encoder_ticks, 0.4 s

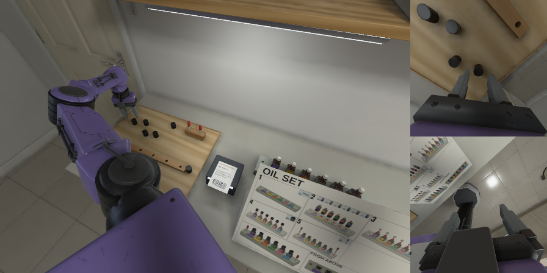R joints 162 76 58 130 1 -140 109, 310 -279 1242, 0 0 -100, 0 -100 0, 94. L joints 73 103 76 52 -43 -82 26, 193 810 928, 0 -1 -100, -85 53 0, 42. Torso joints 827. Base. Head 53 50. Camera 97 62 1538, 39 51 -77, 80 -60 0
3890,2917,2703,3529,2056,456,3291,94,2876,3215,2918,2640,1554,1114,2348,42,827,0,0,2048,2652,2616

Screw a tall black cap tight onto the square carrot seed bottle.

3890,2916,2703,3528,2056,456,3291,94,2875,3214,2913,2643,1552,1123,2347,42,827,0,0,2048,2651,2616
